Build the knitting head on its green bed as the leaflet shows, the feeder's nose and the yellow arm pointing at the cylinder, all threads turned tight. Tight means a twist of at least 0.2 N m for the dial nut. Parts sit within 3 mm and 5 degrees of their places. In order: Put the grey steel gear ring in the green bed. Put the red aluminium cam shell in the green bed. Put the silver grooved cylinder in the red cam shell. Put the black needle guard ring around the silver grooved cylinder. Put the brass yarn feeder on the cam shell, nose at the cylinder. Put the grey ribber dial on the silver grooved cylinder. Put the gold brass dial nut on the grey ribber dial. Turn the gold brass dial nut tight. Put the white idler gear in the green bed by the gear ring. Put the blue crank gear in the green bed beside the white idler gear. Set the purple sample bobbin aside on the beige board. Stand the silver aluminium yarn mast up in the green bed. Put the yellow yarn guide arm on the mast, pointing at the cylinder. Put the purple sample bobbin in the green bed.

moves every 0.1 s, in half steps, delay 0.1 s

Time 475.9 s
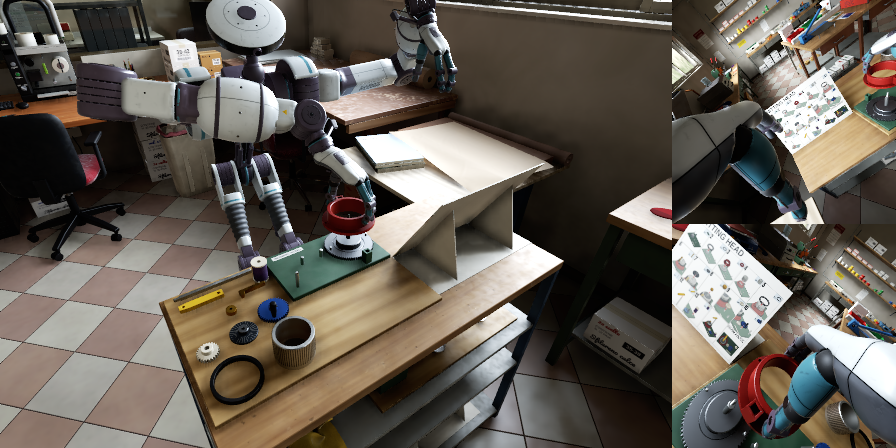C533 R508635475502600498581497442109t522492653i530621655m505621654e375558465 L575579577500600500451500587119t521514652i530370654m506370654e570594691

R506558578502478501500t501528503i499480502e521522492
R501594545502484501500e520546485
R501606518503490499500e517564482
R499596502503494499500e512560484
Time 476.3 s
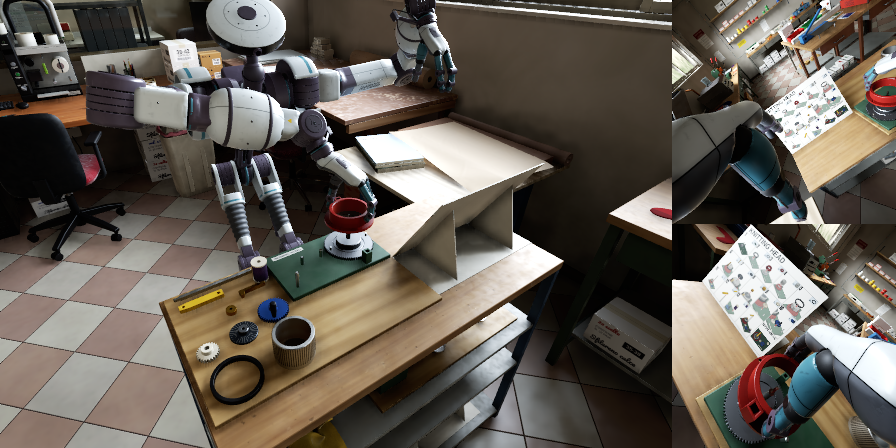C533 R509651486501600498588498452109t522492653i530621655m505621654e379566463 L575580577500600499451500587119t521514652i530370654m506370654e570594691

R500574500503494499500e508546488
R499540502e504522495
Re503508499
hold
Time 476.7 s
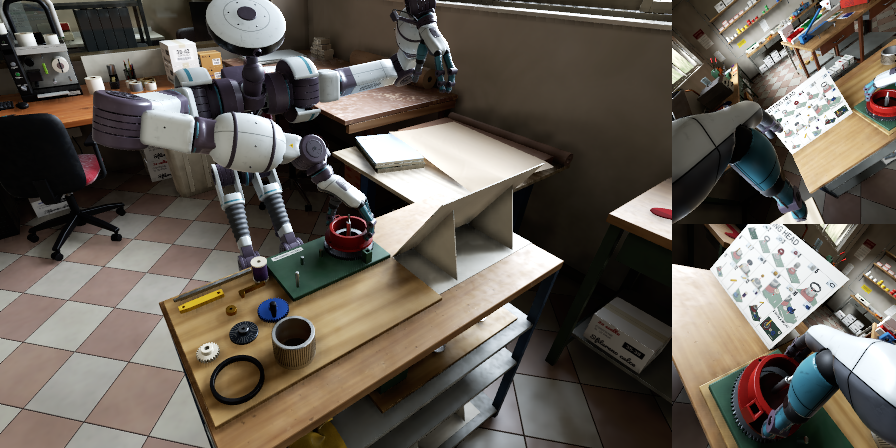C533 R509661486502600499589498454109t522492653i530621655m505621654e380572461 L575580577500600500451500587119t521514652i530370654m506370654e570594691

hold
hold
R500502500499500502500
R499504502498500504500
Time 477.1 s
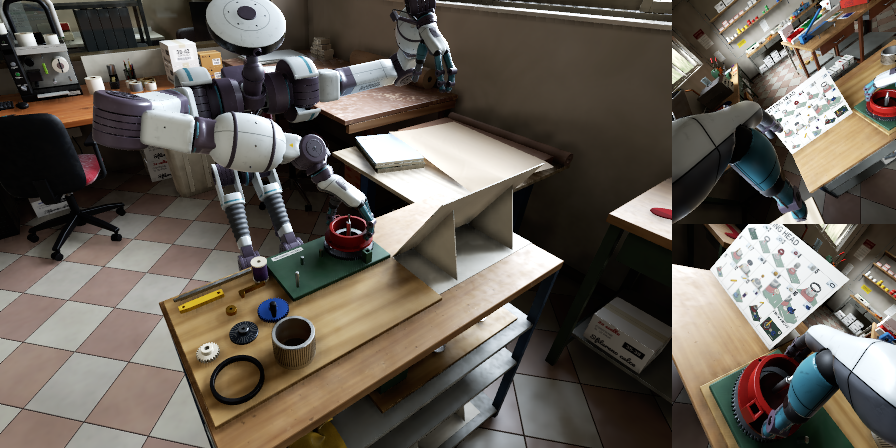C533 R509661486502600499589498454109t522492653i530621655m505621654e380572461 L575579577500600500451500587119t521514652i530370654m506370654e570594691

R498508504t499528503m501488500
R499506502
R499508502
R500506500
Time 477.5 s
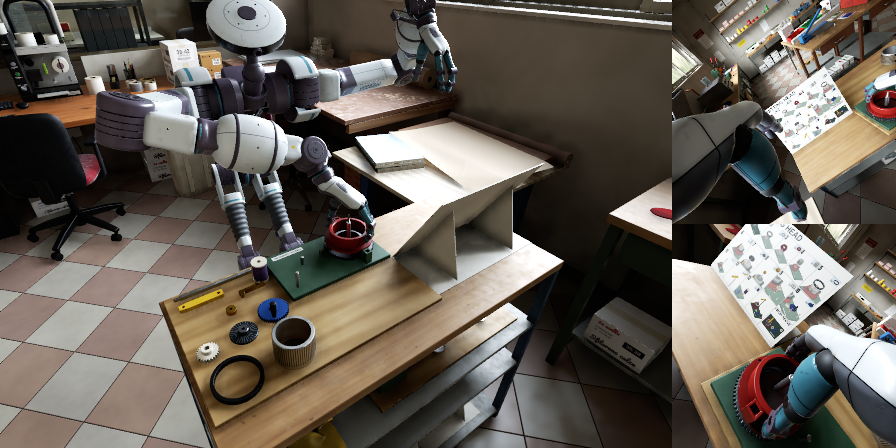C533 R509663487500600499589499454109t522492653i530621655m506621654e381573461 L575579577500600499451500587119t521514652i530370654m506370654e570594691

R500508500
R500508500
R498510499
R499512497
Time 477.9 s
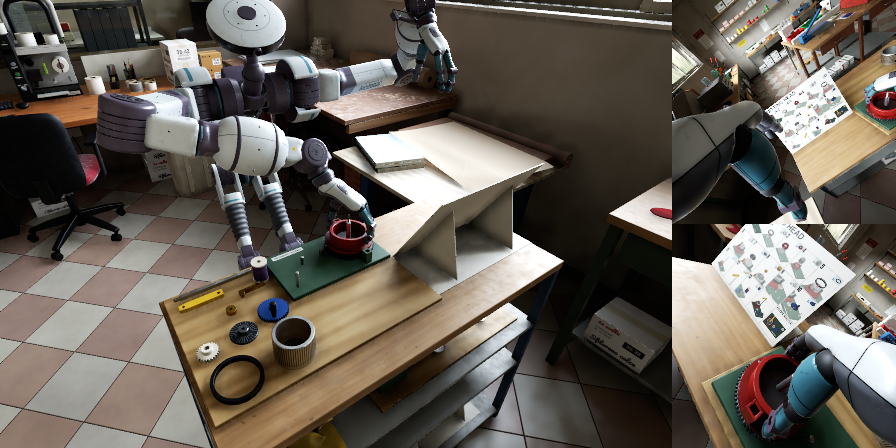C533 R509665487500600498589499454109t522492653i530621655m506621654e382574461 L575579577500600499451500587119t521514652i530370654m506370654e570594691

R498498499
R497496497
R499496497
hold
